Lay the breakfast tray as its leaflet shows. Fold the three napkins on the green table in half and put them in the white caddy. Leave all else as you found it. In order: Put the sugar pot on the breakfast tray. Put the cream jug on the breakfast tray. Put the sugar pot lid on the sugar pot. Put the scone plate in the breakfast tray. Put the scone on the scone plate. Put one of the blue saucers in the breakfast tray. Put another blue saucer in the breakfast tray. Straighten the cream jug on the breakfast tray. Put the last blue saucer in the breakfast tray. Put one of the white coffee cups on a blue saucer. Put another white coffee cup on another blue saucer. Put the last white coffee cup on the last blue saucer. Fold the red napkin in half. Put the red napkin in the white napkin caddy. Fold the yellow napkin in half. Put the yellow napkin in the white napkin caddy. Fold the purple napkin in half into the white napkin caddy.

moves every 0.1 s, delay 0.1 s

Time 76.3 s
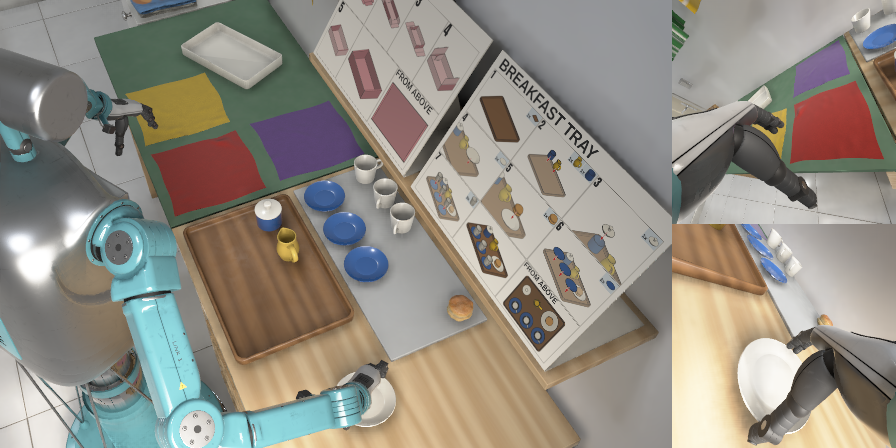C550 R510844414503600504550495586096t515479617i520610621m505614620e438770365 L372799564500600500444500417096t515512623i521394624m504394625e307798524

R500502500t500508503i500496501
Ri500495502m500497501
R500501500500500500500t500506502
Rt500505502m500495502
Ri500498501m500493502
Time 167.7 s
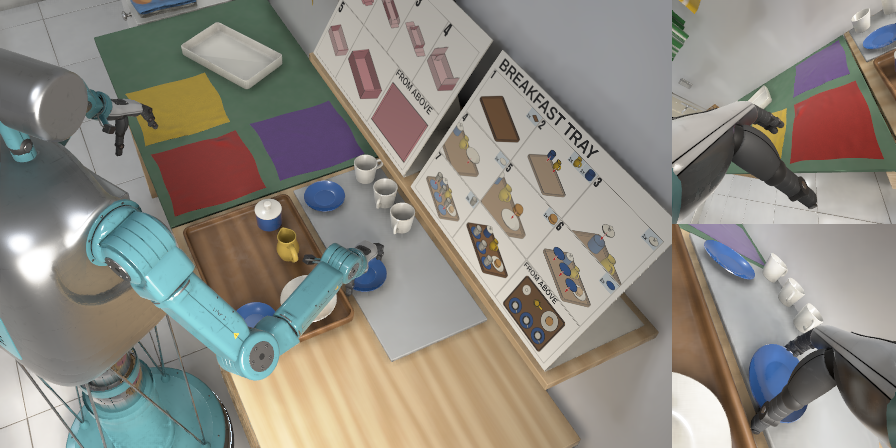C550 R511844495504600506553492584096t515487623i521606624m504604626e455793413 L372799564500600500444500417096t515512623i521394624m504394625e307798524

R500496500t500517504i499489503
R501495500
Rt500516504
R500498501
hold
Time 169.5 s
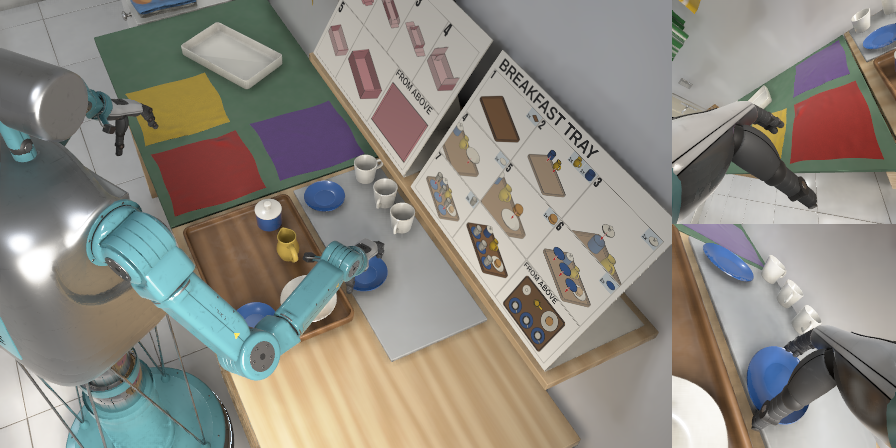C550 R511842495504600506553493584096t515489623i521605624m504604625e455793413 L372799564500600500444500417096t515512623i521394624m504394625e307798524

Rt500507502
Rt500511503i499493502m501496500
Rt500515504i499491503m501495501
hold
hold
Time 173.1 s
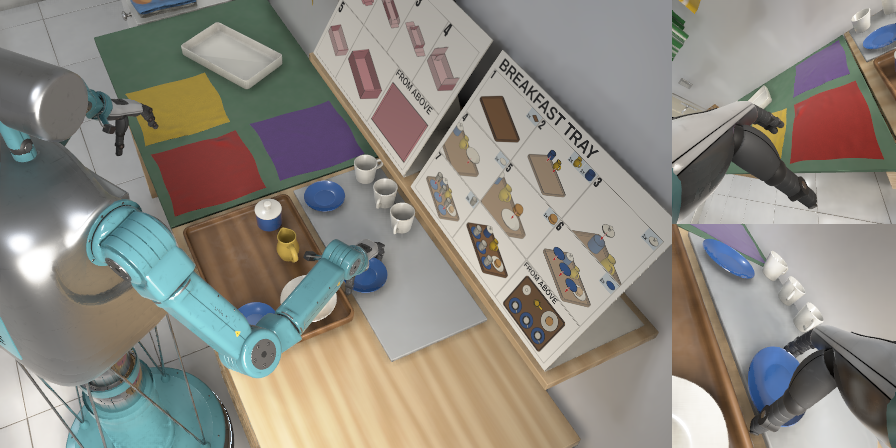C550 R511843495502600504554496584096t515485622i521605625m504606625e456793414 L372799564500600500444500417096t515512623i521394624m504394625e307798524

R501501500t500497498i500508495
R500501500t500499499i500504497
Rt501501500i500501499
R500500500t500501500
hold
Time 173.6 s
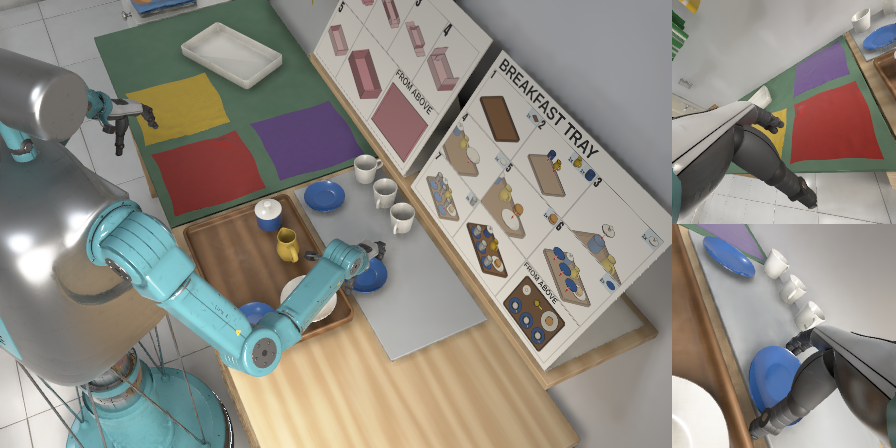C550 R511844495502600503554496584096t516483620i521611621m504611623e456793414 L372799564500600500444500417096t515512623i521394624m504394625e307798524

hold
Rt500504502i500494503m500495502
Rt500503502
Rt500503502i500494502m500496502
Rt500503502i500497501m500497501
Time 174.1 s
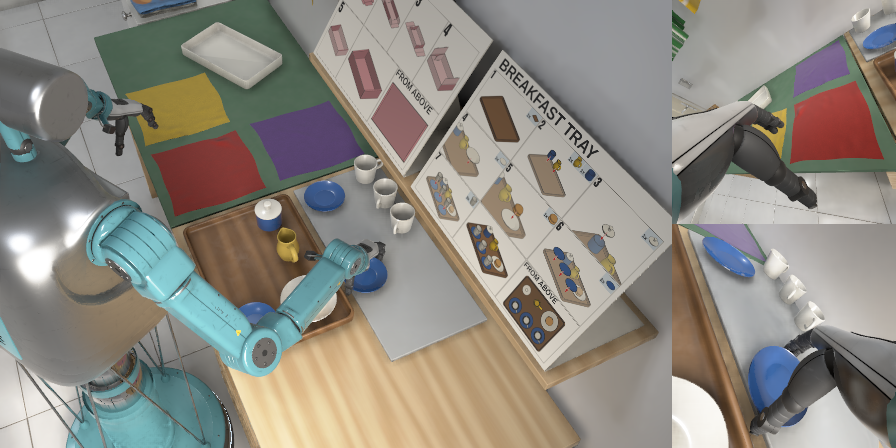C550 R511844495502600503554496584096t515485622i521607624m504607624e456793414 L372799564500600500444500417096t515512623i521394624m504394625e307798524

Rt500502500m500501500
Rt500505501i500498501m500501500
hold
Rt500509504i500494502m500496501
Ri500493502
hold
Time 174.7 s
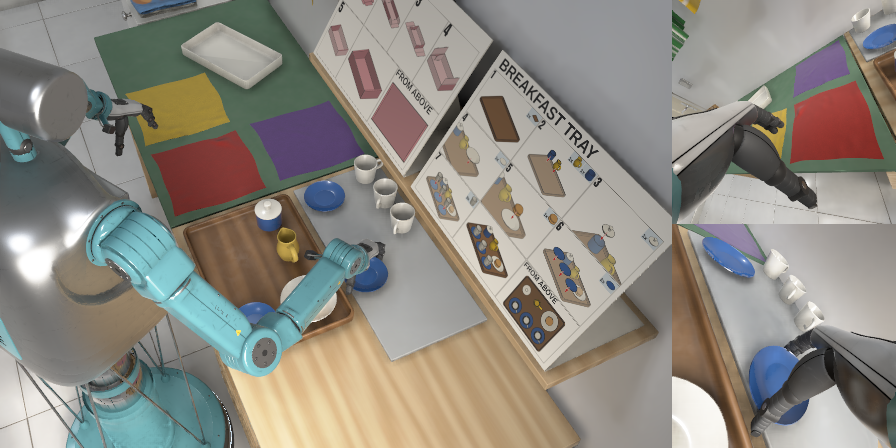C550 R511843495502600503554497584096t515486622i521605624m504606625e456792414 L372799564500600500444500417096t515512623i521394624m504394625e307798524

Rt500506502i500495502
Rt500505501m500499500
Rt500504501i499496501
Rt500506502i499495501
hold
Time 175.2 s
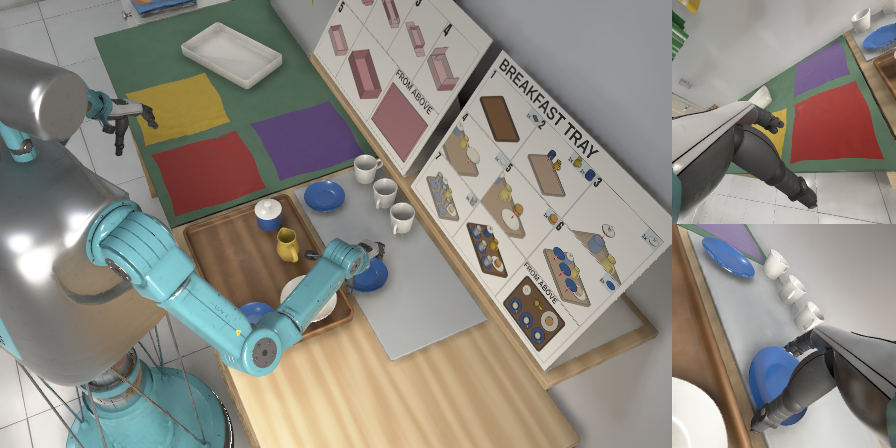C550 R511843495502600503554496584096t515487622i521604625m504604625e456792414 L372799564500600500444500417096t515512623i521394624m504394625e307798524

Rt500506502i500498501
Rt500508502i500497501m500499500
hold
hold
Rt500507502i500496501
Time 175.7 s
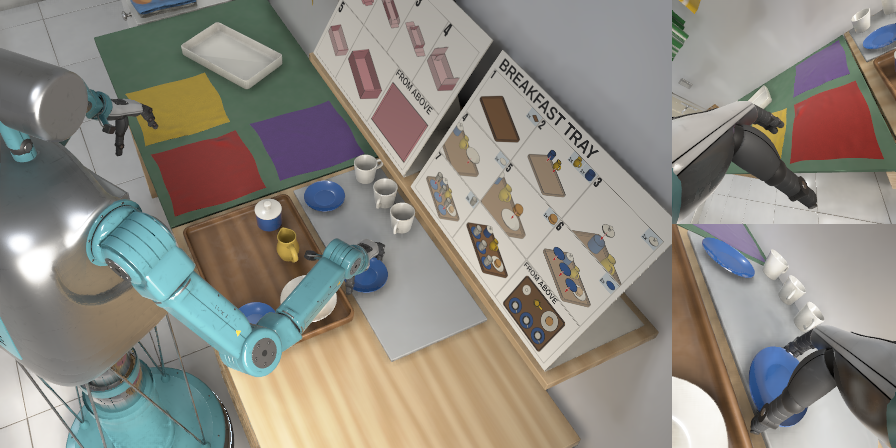C550 R511843495502600503554496584096t515487622i521604625m504604625e456793414 L372799564500600500444500417096t515512623i521394624m504394625e307798524

Rt500506502i500497501
Rt500504502
Ri500498500
Rt500506502
Rt501507502i499496501
Ri499497501
hold
Rt500507502i500497501
Rt500507502i500496501
Rt499505502i500497501
R500500500t500504501
R500499500i500498500m501500500
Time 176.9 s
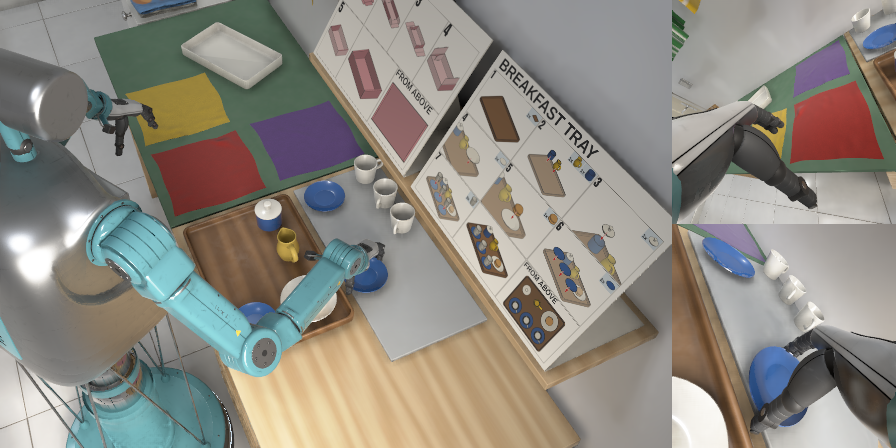C550 R511843495502600503554496584096t515486622i521604625m504604625e456793414 L372799564500600500444500417096t515512623i521394624m504394625e307798524

R500497500t500507502i500496501m500499500
R500495500t500506502
R501495500t500505502i500499500
R501496500t500505502
Rt500509503
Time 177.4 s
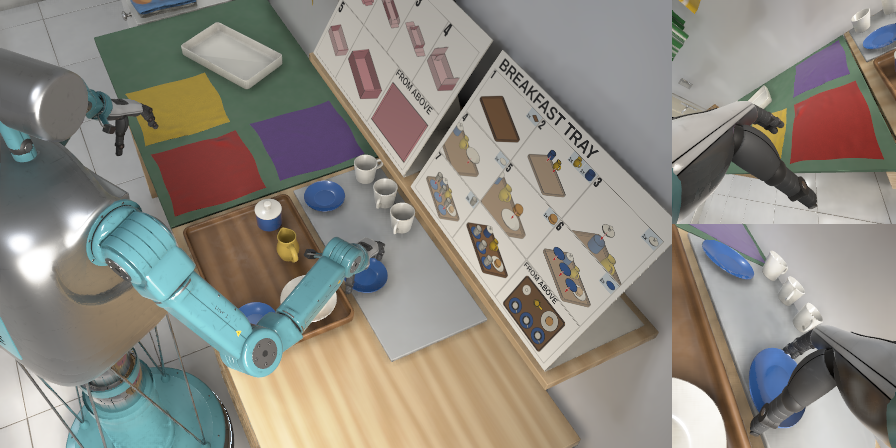C550 R511842495502600503554496584096t515486622i521601626m504604625e456792414 L372799564500600500444500417096t515512623i521394624m504394625e307798524

R500499501t500507502
Rt500506502
Rt500505502
Rt500504502
Rt500503501i500502500m500500501
Rt500503501
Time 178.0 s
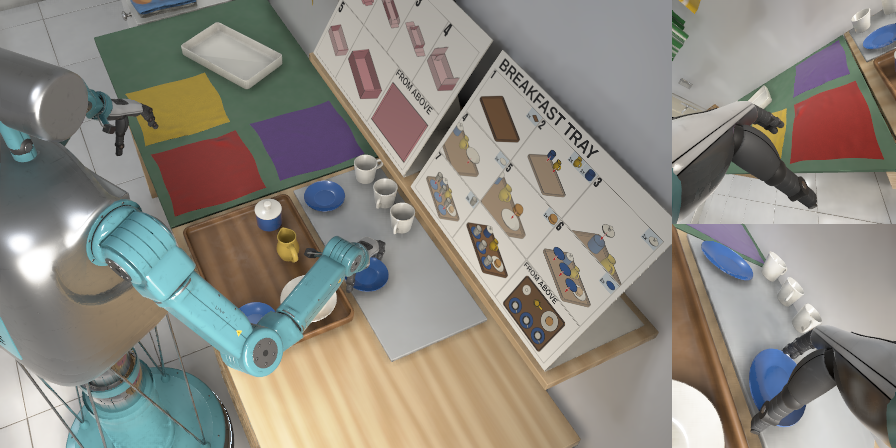C550 R511842495502600503554496584096t515487623i521601626m504604625e457792414 L372799564500600500444500417096t515512623i521394624m504394625e307798524

hold
Rt500501500
Rt500501500
Rt500503501i500497501m501497500
Rm501498500
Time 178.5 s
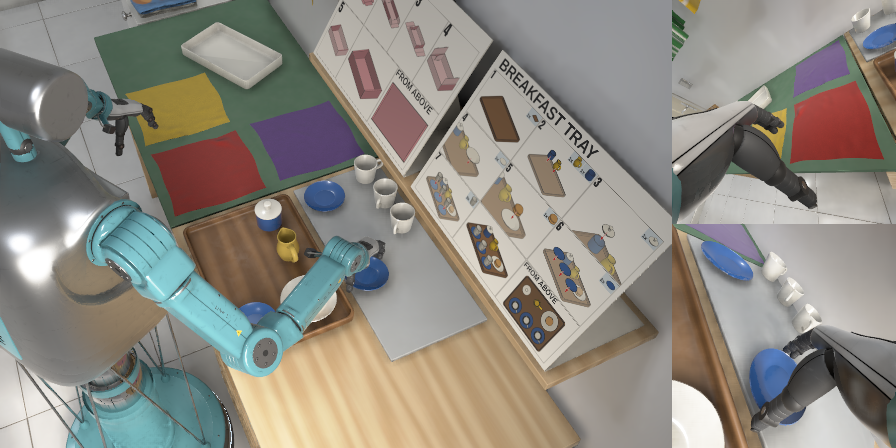C550 R511841495502600503554496584096t515488623i521603625m504605626e457792414 L372799564500600500444500417096t515512623i521394624m504394625e307798524

Rt500505502i500496501m500496500
Rt500507502i500495501m500494500
Rm500495500
Rt500505502i500497501m500497500
Rt500504501i499497500
Ri499498500
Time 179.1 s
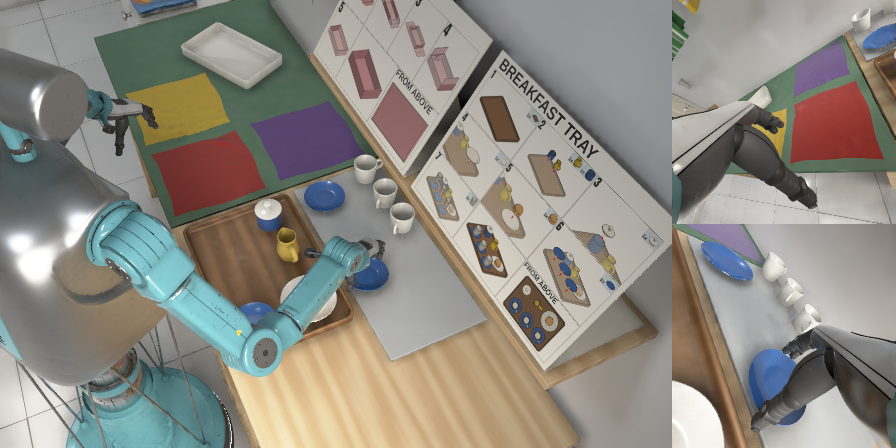C550 R511841495502600503554496584096t515488623i522601625m504603625e457792414 L372799564500600500444500417096t515512623i521394624m504394625e307798524

Rt500504501
hold
Rt499504501m500498500
hold
hold
Rt500503502i500498501
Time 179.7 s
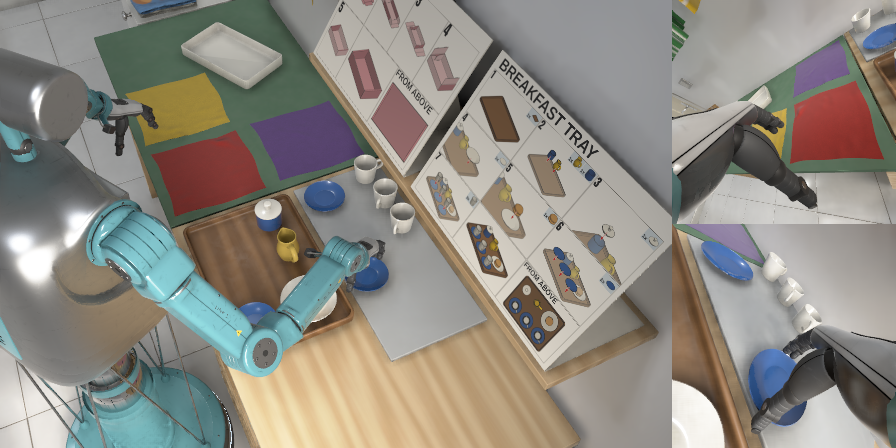C550 R511841495502600503554496584096t515487622i521602625m504604625e457792414 L372799564500600500444500417096t515512623i521394624m504394625e307798524

hold
hold
hold
Ri500498500
hold
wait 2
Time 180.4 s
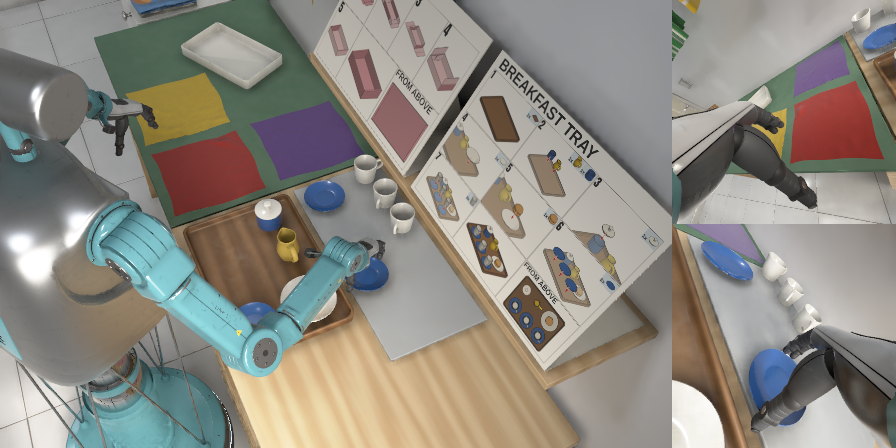C550 R511841495502600503554496584096t515488623i521602625m504604625e457792414 L372799564500600500444500417096t515512623i521394624m504394625e307798524

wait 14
Rt500502500i500499500m500499500
Rt500501500i500500501m500500501
Rt500499499i500501500m500501500
Rt500498499i500501500m500502500
R500501500t500497498i500502499m500502499
Rt500496498i500505498m500503499
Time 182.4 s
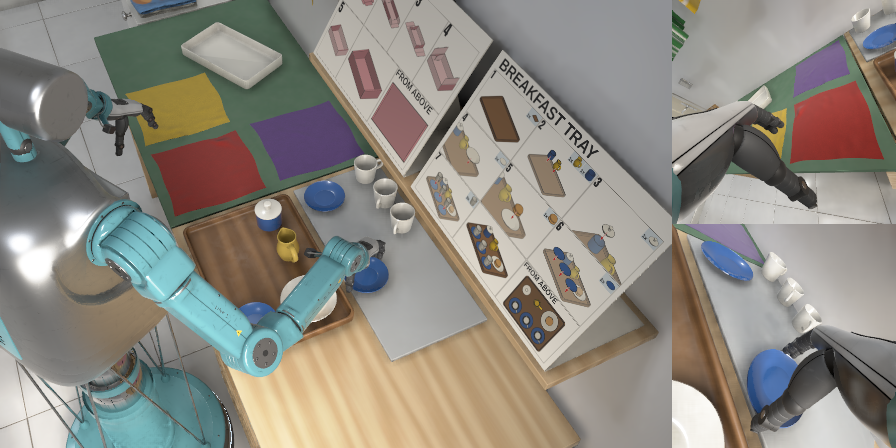C550 R511841495502600503554496584096t515487622i521601626m504605625e457792414 L372799564500600500444500417096t515512623i521394624m504394625e307798524

Rt500492496i500515493m500509496
Rt500492496i500518490m500509495
Rt500496498i500514492
Ri500504497
Rt502499499i500499500
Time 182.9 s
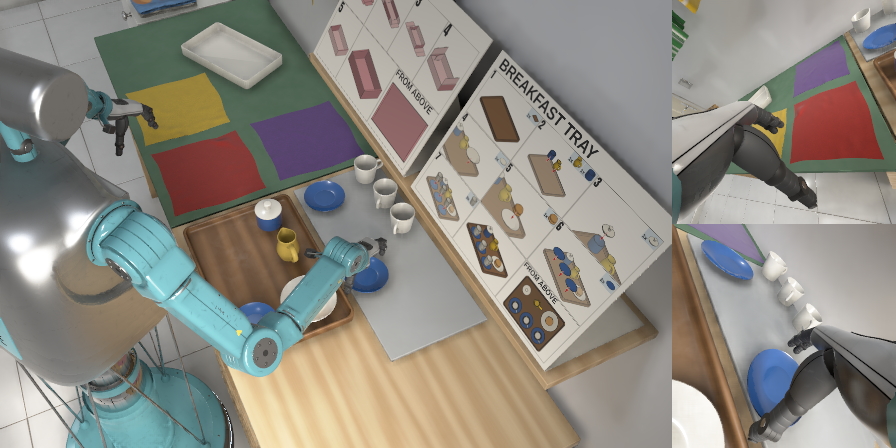C550 R511842495502600503554496584096t515480618i521617618m504615620e457792414 L372799564500600500444500417096t515512623i521394624m504394625e307798524

Rt503498499
Rt501498499
Rt503498499
R499501500t503498499
hold
R499502500t503497499
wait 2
Rt503497498
hold
R499500499500500501500t502497498
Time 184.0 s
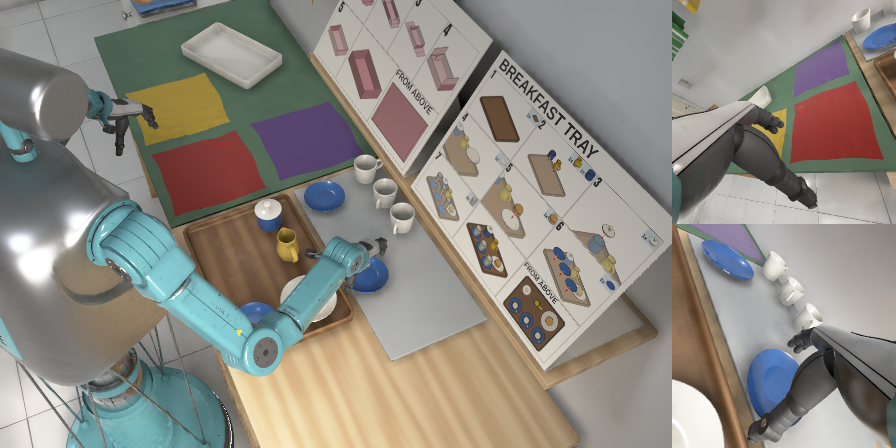C550 R511842495502600503554496584096t516480618i521615618m504616620e457792414 L372799564500600500444500417096t515512623i521394624m504394625e307798524

R500500499500498501500t501497498
R501500498500496501500t503496498
R502499498500492501500t499496498
R502499497500489501500t499497498
R503500497500488502500t502498498
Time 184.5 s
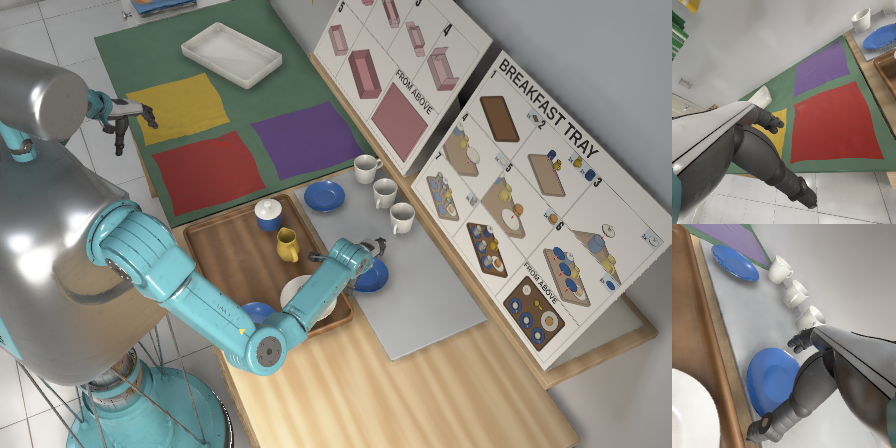C550 R511842495501600503548497588096t517478617i521615618m504616620e459791414 L372799564500600500444500417096t515512623i521394624m504394625e307798524

R503501498501489502500t500501501
R502502499501492501500t499502502
R501504499500496500500t499501502
Rt502501501
R500503500t502500500
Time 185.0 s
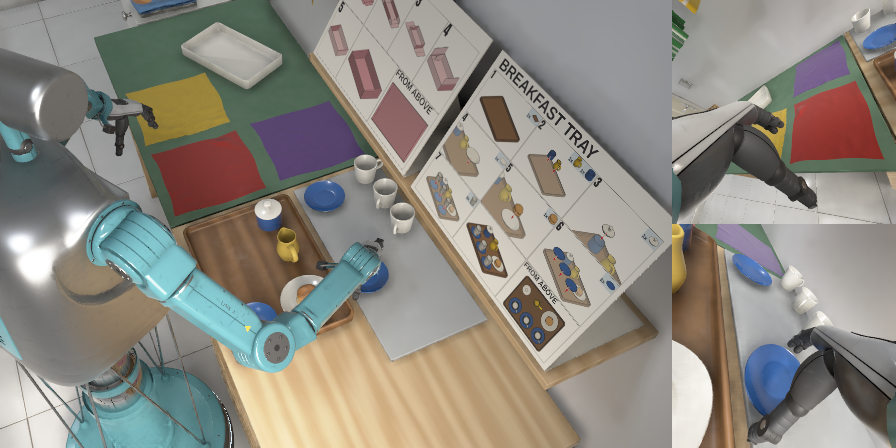C550 R512843494498600503534497594096t516478617i521615618m504616620e463788413 L372799564500600500444500417096t515512623i521394624m504394625e307798524

Rt499500500
Rt498500500
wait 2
Rt500505503i500495503m500495503
Rt500510506i500490506m500489506
Rt500510505i500489506m500488505
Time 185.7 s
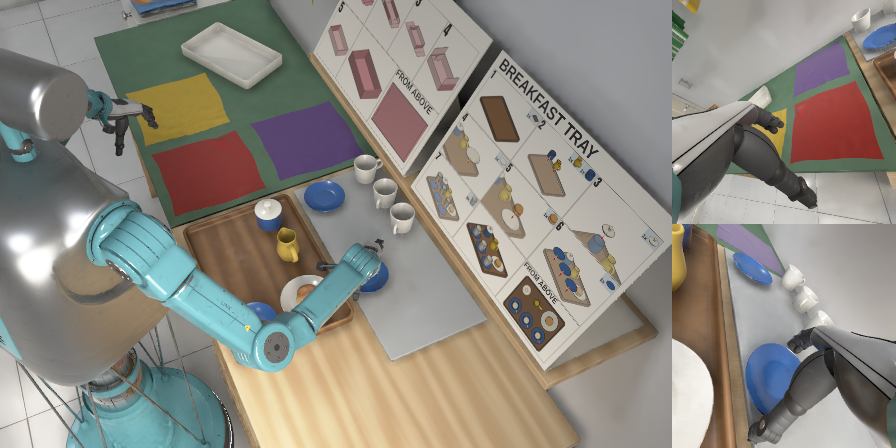C550 R512844494498600503534497594096t515479618i521614619m504615620e463788414 L372799564500600500444500417096t515512623i521394624m504394625e307798524

Rt500505503i500494503m500495503
Rt500501501i500499501m500496501
Rt500504501i500498501m500498500
Rt500509503i500494502m500497501
Rt500514504i500492503m500496501
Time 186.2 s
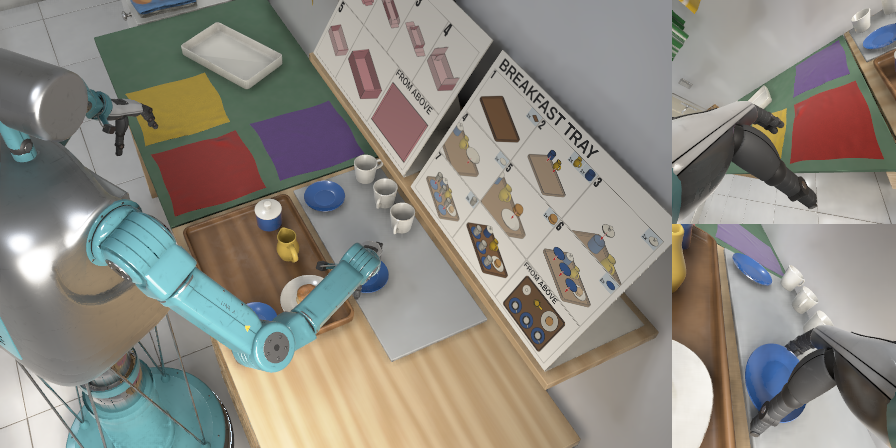C550 R512844494498600503534497594096t515485622i521607624m504605625e463788414 L372799564500600500444500417096t515512623i521394624m504394625e307798524

Rt500514504i500492503
Rm500495500
hold
Rt501512503i499492502
hold
hold
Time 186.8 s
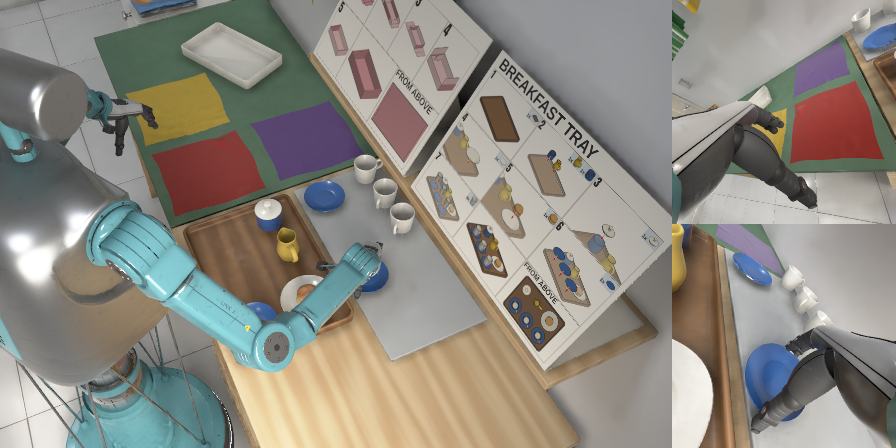C550 R512844494498600503534497594096t515488623i521606624m504604625e463788414 L372799564500600500444500417096t515512623i521394624m504394625e307798524

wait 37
Rt500511503m501496501
hold
hold
hold
hold
hold
hold
hold
hold
hold
hold
hold
hold
hold
hold
hold
hold
hold
hold
hold
hold
hold
R500500500
R500498500
R500496500
R500494500
R500494500
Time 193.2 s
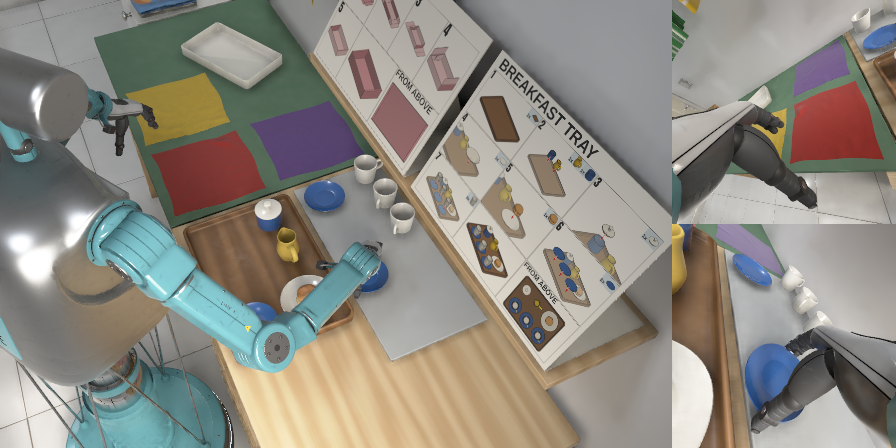C550 R512843494498600503534498594096t515487623i521605624m504604625e463788413 L372799564500600500444500417096t515512623i521394624m504394625e307798524

R500496500
hold
hold
R500499501
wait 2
R498497499t501511503i499492503
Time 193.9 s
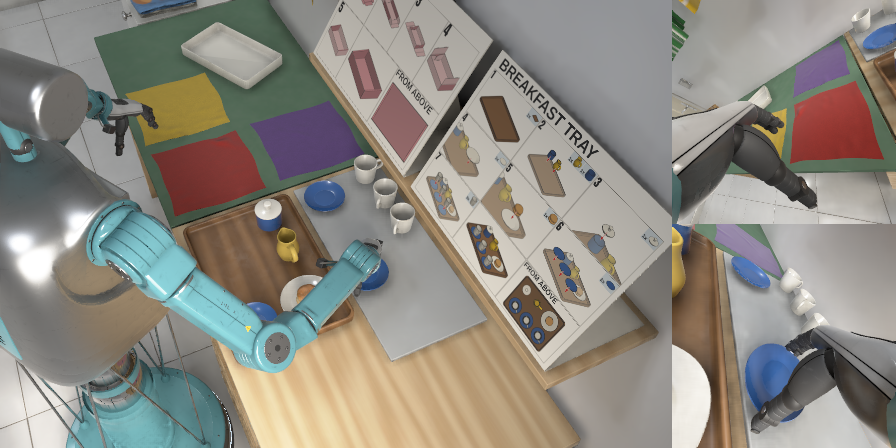C550 R512841494498600503534498594096t515487623i521605624m504604625e463787413 L372799564500600500444500417096t515512623i521394624m504394625e307798524

R495494497
R490488495
R485484493
R479482490500499500500
R472484487
